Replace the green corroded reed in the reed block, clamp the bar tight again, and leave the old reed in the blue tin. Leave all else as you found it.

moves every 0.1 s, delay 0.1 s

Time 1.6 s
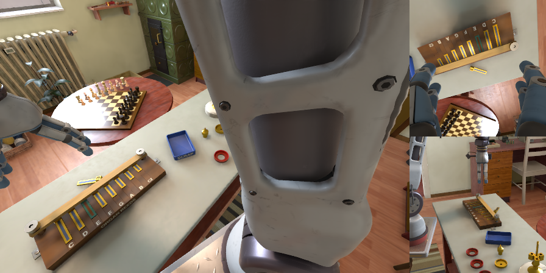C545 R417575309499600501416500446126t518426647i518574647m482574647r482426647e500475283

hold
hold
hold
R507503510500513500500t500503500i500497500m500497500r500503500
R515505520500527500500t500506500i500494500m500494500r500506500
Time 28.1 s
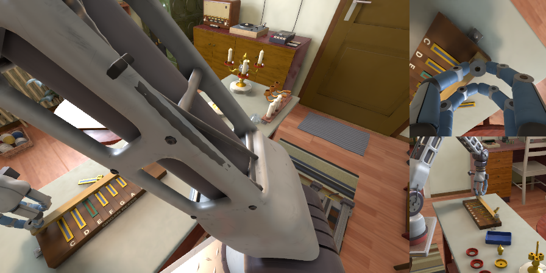C545 R394612293500600500400500494019t519482646i518518647m482505642r482494642e468492282

R502489496500483500500t500518493i500473488m500489494r500512494
R504491492500467500500
R506497487499454500500
R508500484499446500500i500474489m500490495r500511495
R510501483500444500500t499517493i500475489r500510495
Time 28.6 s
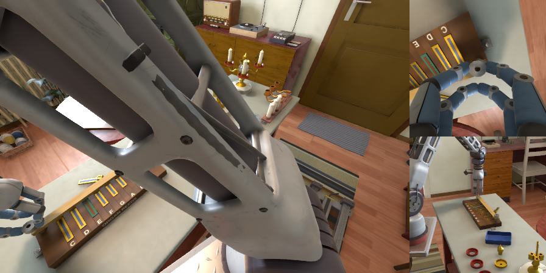C545 R396609289500600500417500445020t519482647i518518647m482505642r482494642e471490280

R511501482500444500500i500476490m500491496
R512501481499444500500t500516493r500509495
R513501480499444500500m500492496
R515503480499445500500t500516494i500477491r500508496
R513513484499455500500
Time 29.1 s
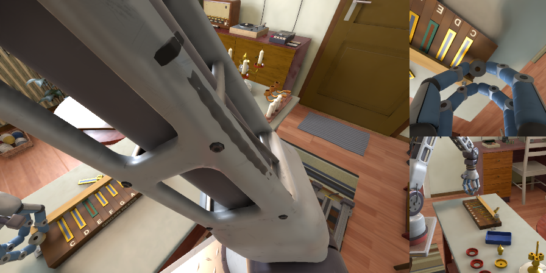C545 R402609279500600500501500400020t519482646i518518647m482506642r482494642e475487276

R510524489500467500500
R506525494500482500500
R502519498t500511496i500482494m500494498r500506498
R500510500t500504499i500494498m500498499r500502499
R500505500t500499500i500501500m500501500r500500499
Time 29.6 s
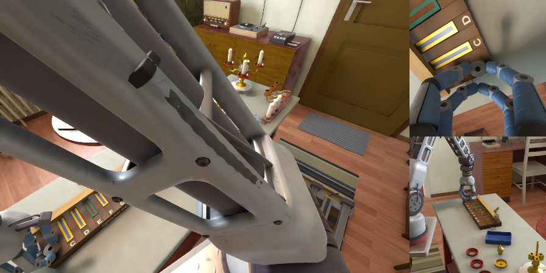C545 R406619275500600500541500409020t518482647i518519647m482506643r482494643e472488274

Rr500499500
Rt500499500m500501500
Ri500500499r500499500
Rt500497500i500502500m500503500r500497500
Rt500493499i500506499m500510501r500489501
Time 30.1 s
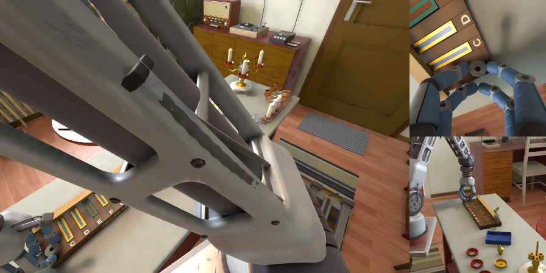C545 R406620275500600500540500409025t518480647i518521647m482508643r482492643e471489274

Rt500492500i500508500m500516503r500485503
R500499500t500495500i500505500m500515503r500486503
R500488500i500502500m500510502r500490502
R499473501500502500500t500501500i500499500m500505501r500495501
R499470506500518500500m500502501
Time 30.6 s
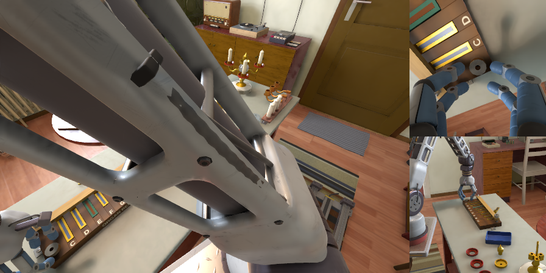C545 R406615275500600500540500408038t518473647i518527647m482525646r482475646e474487274

R499478512500538500500
R499489517501552500500
R499496518501556500500
R498500518500557499500
R498501518500558500500
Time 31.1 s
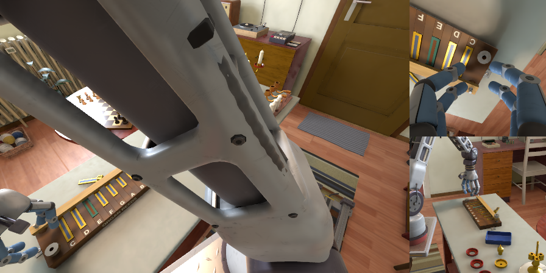C545 R405609283500600500457500410037t518474647i518526647m482526647r482475646e477485277

R499501518500558500500
R499500518501558500500
R499500518501558499500
R499501518500557499500
R499501518500557500500
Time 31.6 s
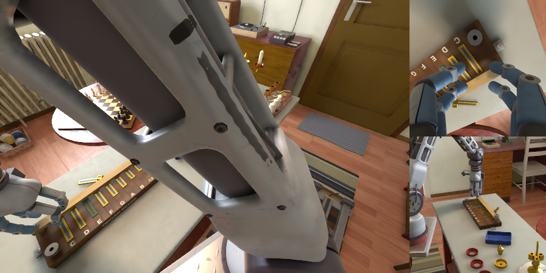C545 R405609293500600500400500490037t518474647i518526647m482526647r482475646e476486282

R498500518501557500500
R499506515501550500500
R499516513500540500500
R500521508500525500500
R500519503500511500500t500501500i500499500m500499500
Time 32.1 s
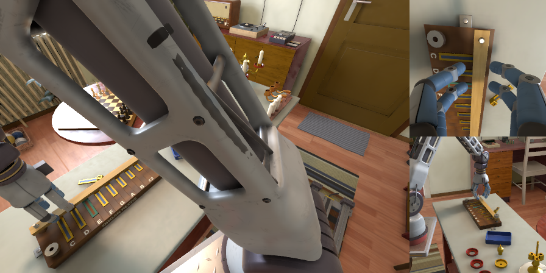C545 R404614300500600500423500563037t518474647i518526647m482526647r482475646e473489285

R500512500t500505500i500495500m500496500r500503501
R500506500t500508500i500492500m500492500r500507501
R500501500t500510500i500490500m500490500r500510500
Rt500506500i500495500m500495500r500506500
Rt500501500i500494500m500499500r500506500
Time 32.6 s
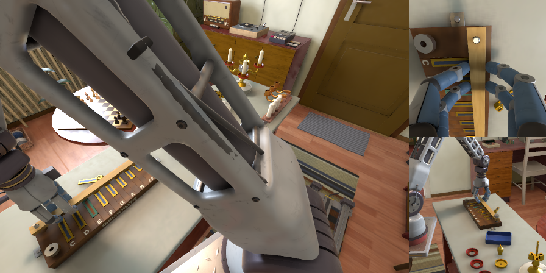C545 R404618300500600500424500565021t518482647i518519647m482519647r482481647e471490286

Rt500508497i500488496m500488496r500511496
Rt500519492i500474488m500474488r500525488
R500499500t500526487i500465480m500464480r500535480
R500496500499500501500m500466481r500533481
R500493501498500502500
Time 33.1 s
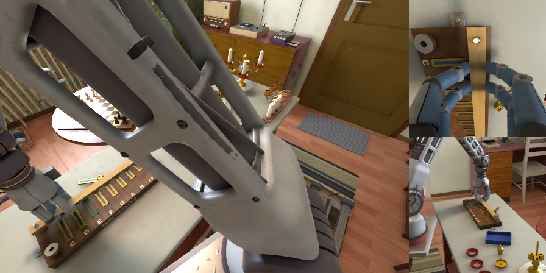C545 R404617300500600499424500565017t518484646i518517646m482517646r482484646e472490286

R501491501497500503500t500525487i500465480m500465480r500534481
R501491501497500503500t500526486i500464479m500464479r500535480
R501490501497500502500
R504493498498498501500i500463478m500463478
R509496494499495501500t500526486i500462477m500462478r500536479
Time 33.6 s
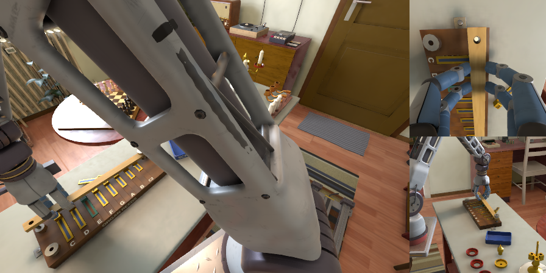C545 R405612300495600494423500564017t518484646i518517646m482517646r482484646e476487287

R518500489500490500500
R526500485500486500500
R532500482500483500500
R534500482500483500500
R535502483501483499500
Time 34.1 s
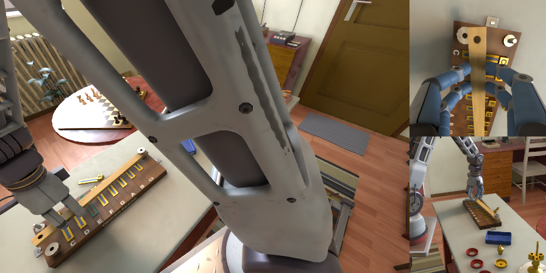C545 R416612293496600493412499547017t518484646i518517646m482517646r482484646e482483284

R535505485502483498500
R530509488504485499500
R522513492507490500500
R513515495509495502500
R506515498509498503500t500524488i500465481m500465481r500533482
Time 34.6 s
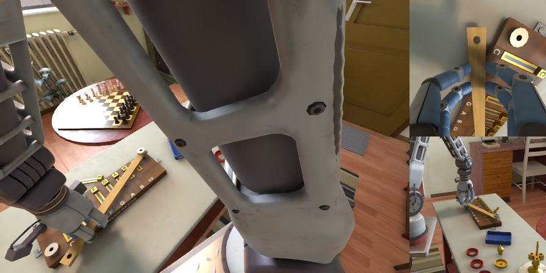C545 R430617287497600502403496524017t518484646i518517646m482517646r482484646e489479278

R502510499506499503500t500511495i500483493m500483493r500516493
R500505500t500499500i500499500m500499500r500501500
Ri500501500m500501500r500499500
hold
R500500500t500500499m500501500
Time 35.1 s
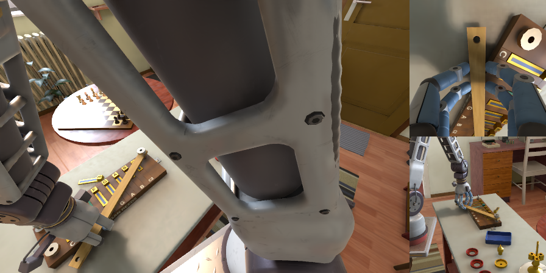C545 R431620287494600507403492523022t518482646i518519647m482519647r482481647e487480277

Rt500499500i500501500m500501500r500499500
Rt500495500i500505500m500505500r500494500
Rt500492500i500508499m500507499r500492499
Rt500494500i500506500m500505500r500494500
Ri500503500
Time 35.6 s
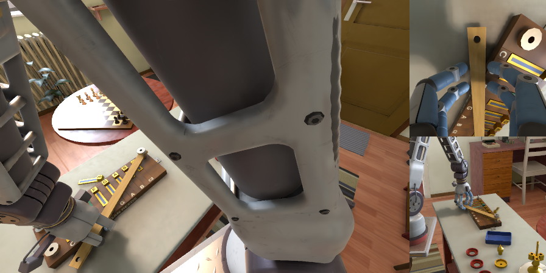C545 R431620287494600507403492523035t518474646i518526646m482525646r482475646e487480277

R500494500
R500482500500500499500
R495474506502504497500t500502500i500497500m500497500r500503500
R487474518506510495500t500504500i500495500m500495500r500505500
R479481529511516494500t500504500
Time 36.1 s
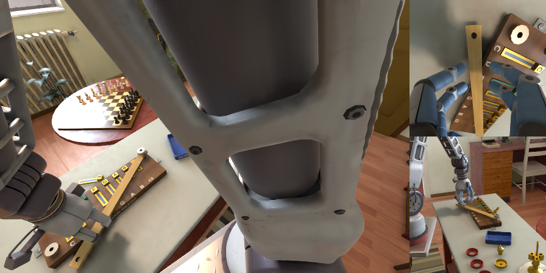C545 R428612290498599511404495529032t518476646i518524647m482524647r482476647e491478277

R475490535514520492500i500495499m500495499r500505499
R473496537514521491500t500510497i500484495m500485495r500515495
R472499538513521490500t501500500i500499500m500499500r500501500
R476503533511518491500t500499501i500503501m500503501r500497501
R484511522507513493500
